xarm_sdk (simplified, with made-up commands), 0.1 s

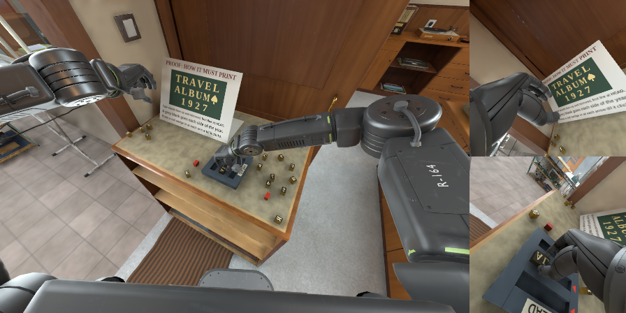R 488 64 50, 0 0 -100, 44 90 0, 9, tips 12 24 104, 13 53 105, 6 38 53, -8 35 47, -19 35 42. L 544 263 316, 47 -1 -88, -88 0 -47, 31, tips 13 -18 104, 18 -61 105, 3 -61 105, -10 -62 102, -23 -64 92. Base. Camera 131 5 539, 64 3 -76, 5 -100 0
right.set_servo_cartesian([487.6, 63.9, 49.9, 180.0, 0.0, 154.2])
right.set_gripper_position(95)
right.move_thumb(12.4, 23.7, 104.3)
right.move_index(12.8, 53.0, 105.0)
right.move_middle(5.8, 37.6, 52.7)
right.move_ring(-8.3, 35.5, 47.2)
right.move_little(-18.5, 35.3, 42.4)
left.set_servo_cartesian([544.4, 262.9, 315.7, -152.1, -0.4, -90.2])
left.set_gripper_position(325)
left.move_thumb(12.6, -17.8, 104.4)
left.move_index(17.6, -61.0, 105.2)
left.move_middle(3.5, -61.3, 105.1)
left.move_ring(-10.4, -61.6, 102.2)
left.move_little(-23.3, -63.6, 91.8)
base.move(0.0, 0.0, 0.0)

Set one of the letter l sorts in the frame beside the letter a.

right.set_servo_cartesian([486.6, 64.5, 49.1, 179.9, -0.1, 154.2])
right.set_gripper_position(0)
right.move_thumb(13.6, 39.0, 100.0)
right.move_index(15.7, 39.4, 100.2)
right.move_middle(5.8, 37.1, 53.4)
right.move_ring(-8.4, 34.8, 48.0)
right.move_little(-18.1, 34.9, 42.7)
left.set_servo_cartesian([544.0, 262.6, 315.7, -152.1, -0.4, -90.2])
left.set_gripper_position(326)
left.move_thumb(12.8, -17.9, 104.5)
left.move_index(17.6, -61.9, 105.4)
left.move_middle(3.5, -60.6, 105.3)
left.move_ring(-10.4, -62.1, 102.3)
left.move_little(-23.3, -63.9, 91.9)
base.move(-0.1, 0.1, 0.0)
